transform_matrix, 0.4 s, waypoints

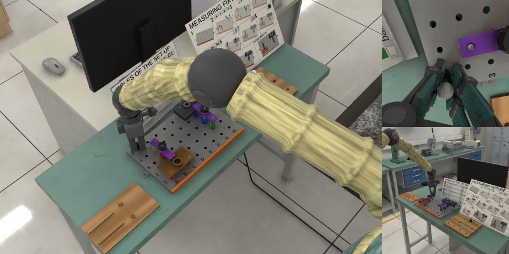R 901 -93 50, 0 -1 -100, -87 50 0, 13. Camera 166 344 1212, 45 -42 -79, -71 -71 -3
matrix: -0.497 -0.868 0.001 0.901 -0.868 0.497 -0.007 -0.093 0.005 -0.004 -1.000 0.050; gripper: 0.013

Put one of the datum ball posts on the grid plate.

matrix: -0.497 -0.868 0.003 0.901 -0.868 0.497 -0.003 -0.093 0.001 -0.004 -1.000 0.039; gripper: 0.000
